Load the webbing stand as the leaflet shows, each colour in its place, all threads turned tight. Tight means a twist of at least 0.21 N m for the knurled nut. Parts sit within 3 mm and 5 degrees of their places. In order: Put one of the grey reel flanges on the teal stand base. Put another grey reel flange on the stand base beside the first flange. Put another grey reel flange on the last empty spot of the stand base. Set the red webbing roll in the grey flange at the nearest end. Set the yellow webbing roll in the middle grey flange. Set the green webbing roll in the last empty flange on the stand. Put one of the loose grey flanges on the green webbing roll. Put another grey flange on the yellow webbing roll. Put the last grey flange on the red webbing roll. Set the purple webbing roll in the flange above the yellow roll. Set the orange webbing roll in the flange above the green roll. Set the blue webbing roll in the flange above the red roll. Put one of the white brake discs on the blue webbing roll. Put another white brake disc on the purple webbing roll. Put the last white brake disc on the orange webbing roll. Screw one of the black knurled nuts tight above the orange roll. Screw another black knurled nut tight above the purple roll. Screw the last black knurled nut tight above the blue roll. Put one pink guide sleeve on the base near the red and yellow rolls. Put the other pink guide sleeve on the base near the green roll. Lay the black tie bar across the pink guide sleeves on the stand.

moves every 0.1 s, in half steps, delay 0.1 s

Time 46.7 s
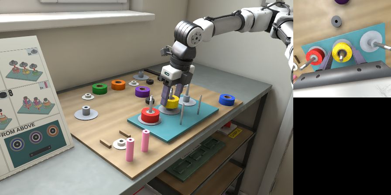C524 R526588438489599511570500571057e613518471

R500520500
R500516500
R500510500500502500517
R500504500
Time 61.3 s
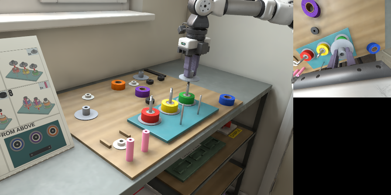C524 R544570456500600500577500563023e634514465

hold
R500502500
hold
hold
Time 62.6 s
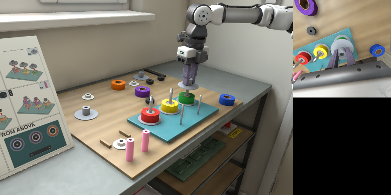C524 R544577456500600500577500563023e634518466

hold
R500510500
R500522500
R500534500e496508503
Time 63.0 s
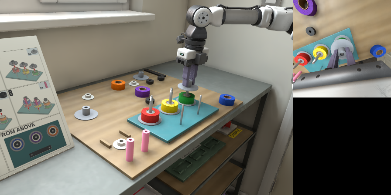C524 R544579456499600500577500563023e634519466

R500538500
R501528498
R500514500500500500517
hold
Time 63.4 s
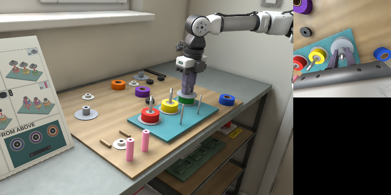C524 R544585456500600500577500563023e633521467

R500502500
hold
hold
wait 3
R499480502
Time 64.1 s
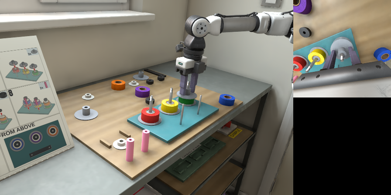C524 R544586456500600500578500563040e633522467

R495462509
R480458534502498501500
R459464562502494501500e464486508
R447478579502494501500e455494513
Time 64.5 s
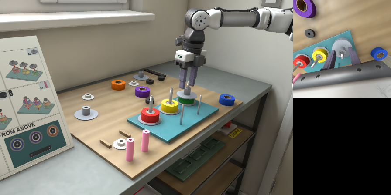C524 R542579459499600501577500564040e632520467

R446488585502494501500e450504514
R446496587502494501500e447510515
R446502587502494501500e441510514
R444508586502494501500e442516512
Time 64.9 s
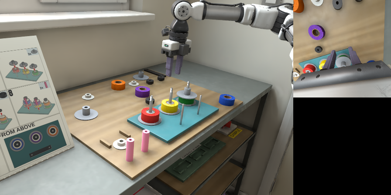C524 R530576477499600501574500567040e621520470

R443510587504494502500e438518510
R445514588504494502500e435514507
R446516587504492502500e432518505
R446520587504492502500e427522502
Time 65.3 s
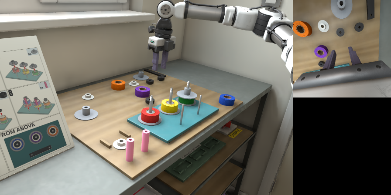C524 R518578496498600502571500571040e606523472

R445522584504494502500e420524498
R448528581504494502500e415524494
R453532572e418526489
R466532552504496502500e440520489
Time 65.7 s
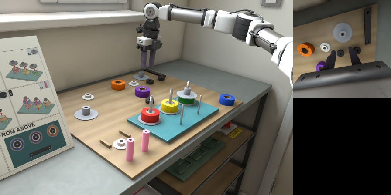C524 R507582514497600502567500574040e589528472

R482532529
R493520512
R498510504
hold
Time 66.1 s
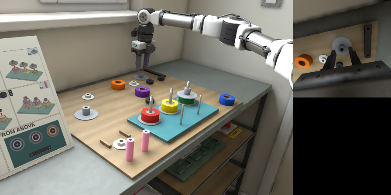C524 R502588522496600503566500575040e580532470

hold
hold
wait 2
R500508500
R498516499
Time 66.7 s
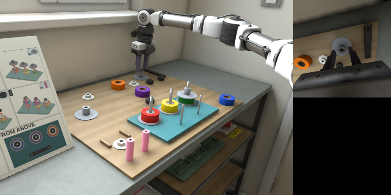C524 R502589522496600504566500575040e580532470

R500528500
R500534500500502500473
R500526500
R500512500
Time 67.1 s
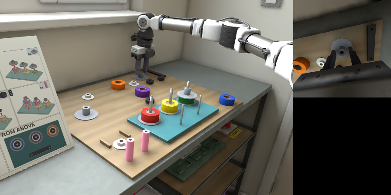C524 R502594522496600504566500575040e580535470

hold
hold
hold
hold
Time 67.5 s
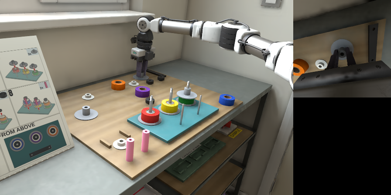C524 R502596522496600504566500575023e580536470

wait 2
R504482488
R508462472
R517452446e550464508
R524452420
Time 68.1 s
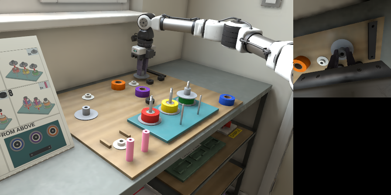C524 R503592519496600504566499575022e583534471

R529456407
R530460400
R532464397e559470499
R530464396e549466496
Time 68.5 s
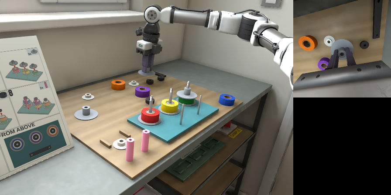C524 R508582500496600505566499575022e597526472

R530466396e541470495
R530470396e537478494
R530472396e533474493
R530472396e529474493
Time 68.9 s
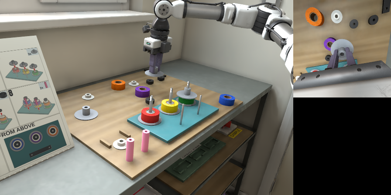C524 R515575477496600505566499575022e607520471

R531474394498498499500e522478493
R531478394e517478493
R532484397e511478492
R529490402e505482494
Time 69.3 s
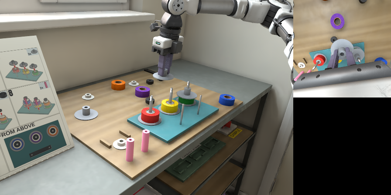C524 R522569454496600505566499576022e612514470

R520502427e499492497
R511514454e497498501
R505512478e495504502
R501506494e499504502
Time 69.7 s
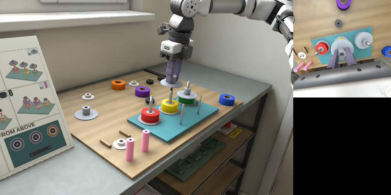C524 R526570438496600504566499575022e613512469

hold
hold
hold
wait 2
R500506500
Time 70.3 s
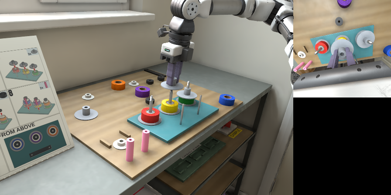C524 R527570438496600504566500575022e612512469

R500510500
R500516500500502500500
R501522498
R499526497
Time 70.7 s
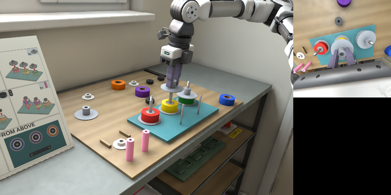C524 R527573438496600504566499575022e612513469

R500524500
R500514500
R499504502499500502500
hold
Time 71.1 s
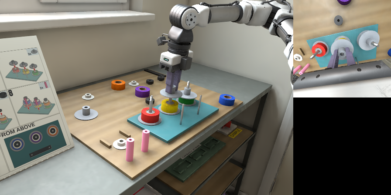C524 R527577437496600504566500575022e612515470

hold
R500510500
R500522500
R501534498e496508503
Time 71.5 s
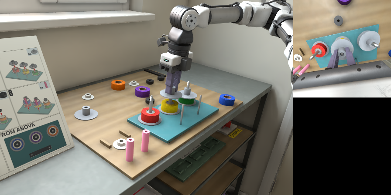C524 R527579438496600504566500575022e612516470

R501538498
R500528500
R499514502500500500518
R500506500
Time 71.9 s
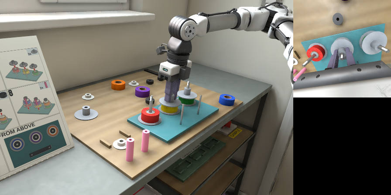C524 R527585437496600504566500575022e612519471

hold
R500502500
hold
hold
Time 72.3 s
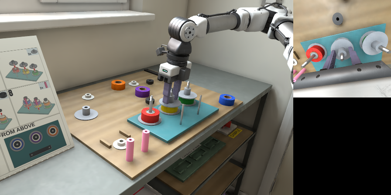C524 R527586437496600504566500575040e611519471

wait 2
R500480500
R496456498
R483434498
R466422496e469460490
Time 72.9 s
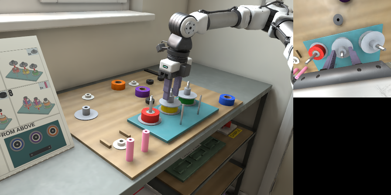C524 R526581437496600504566500575040e612517471

R440432489499500497500e439460491
R418454484e410474491
R403478483e397490489
R398498483498500499500e396500486
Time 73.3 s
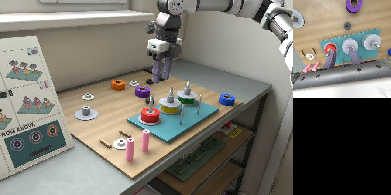C524 R514567435497600503566500575040e599510469

R398512483498500499500e398508483
R400522484498500499500e401512477
R402532485
R403536483500500500500
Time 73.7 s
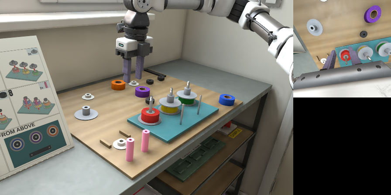C524 R492569431499600502566500575040e576511465

R405542484498500499500
R408548486
R414554487e423536462
R425556488500500500500e435532461
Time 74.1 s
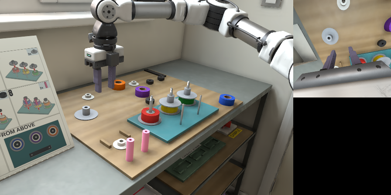C524 R471577428500600500566500575040e556519457

R450550492e456526472
R474540498
R488524501
hold
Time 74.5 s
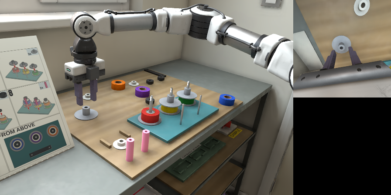C524 R460587426501600500566499575040e546524451

R500502500
hold
hold
hold
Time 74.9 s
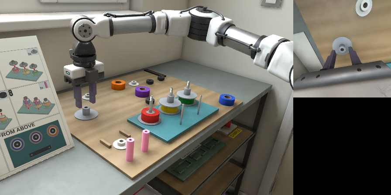C524 R459589426500600500566500575040e546525451

hold
R500508500
R500518500
R500530500
R500534500500500500473
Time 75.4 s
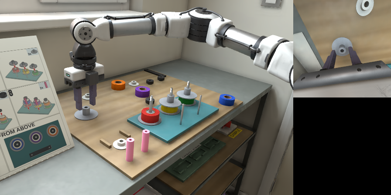C524 R459591426500600500566500575040e546526451

R500526500
R500512500
hold
hold
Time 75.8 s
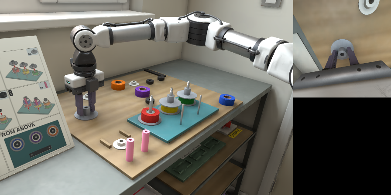C524 R459596426500600500566500575025e545529451

hold
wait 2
R509484500
R520466497
R542454493e534464520
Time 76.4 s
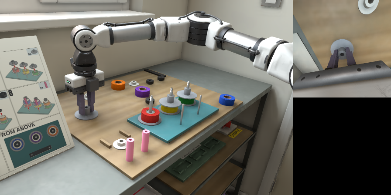C524 R460595426500600500566500575023e546529452

R564448491
R577446491
R583450489
R585452488e567464528
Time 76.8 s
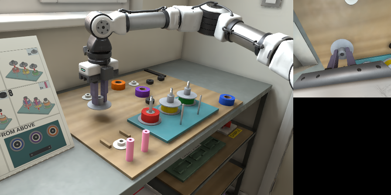C524 R472584424499600501566500575023e556521458

R588454487e569460523
R590456488e572466522
R590460488e571472519
R588466487e570476517
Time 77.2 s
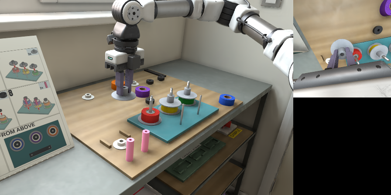C524 R489575422499600501566500575023e571513463

R581476488e565484514
R558494492e546496511
R534510495e528502508
R515512497
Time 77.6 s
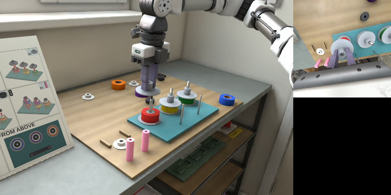C524 R508569419499600501566500575023e585509466

R504506500
hold
hold
hold
hold
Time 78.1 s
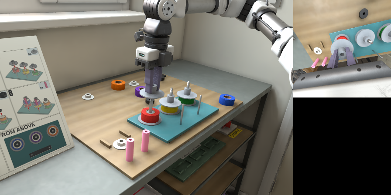C524 R510571419500600500566500575023e586510467

hold
R500504500
R501510498
R501518498
R500522500
R500524500
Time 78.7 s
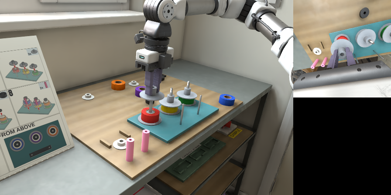C524 R510573419500600500566500575023e586511467

R500522500
R500514500
hold
R500500500
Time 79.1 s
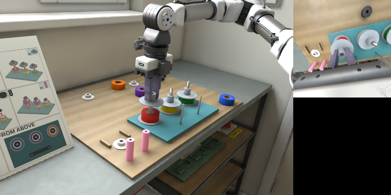C524 R510577419500600500566500575023e585513468

hold
R500502500
R500510500
R500522500
R500534500e496510503
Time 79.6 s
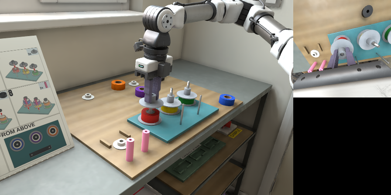C524 R510579419500600500566500575023e585514468

R500538500e496512503
R500528500e498512504
R500514500500500500517e499506502
R500504500
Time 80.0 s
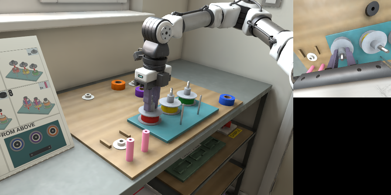C524 R510586419500600500566500575023e584517469

R500502500
hold
hold
hold
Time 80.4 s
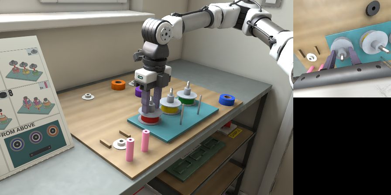C524 R510586419500600500566500575040e584517469

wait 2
R500480500500500500534
R500458504
R499434515
R496420529e523466494
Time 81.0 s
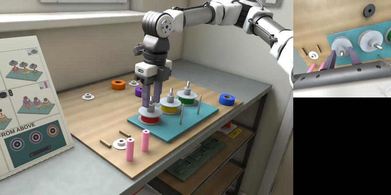C524 R510580420500600500566500575040e585515468

R492432554e529474497
R490454579e530490502
R489484594e528508508
R488508600500502500500e524520510
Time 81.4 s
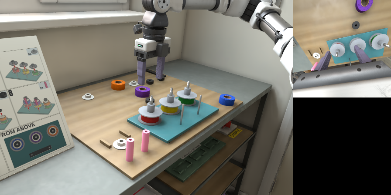C524 R508567433500600500566500575074e590510468

R489526598e518524509
R490536596
R488544591
R490552587
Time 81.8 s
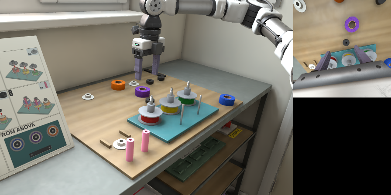C524 R506573455500600500567500574074e594516470

R490558579e501532507
R492558568e499532506
R494550546e495526504
R497540523
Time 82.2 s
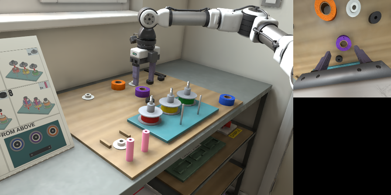C524 R504585471500600500567500574074e594523472

R498522508
R500508500
hold
hold
